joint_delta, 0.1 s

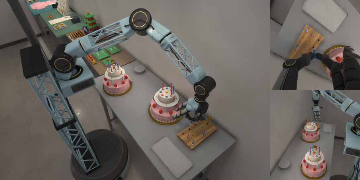R joints 23 67 -45 77 -131 -61 -22, 592 -577 187, -4 6 -100, -58 81 7, 2, tips 0 -14 175, 30 102 174, 0 11 178, -30 102 174. Torso joints 766. Camera 21 -992 1075, 32 65 -69, 86 -50 -8

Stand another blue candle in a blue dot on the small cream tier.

R449450485578492507499498t500508496i500506496m500487494r500499501
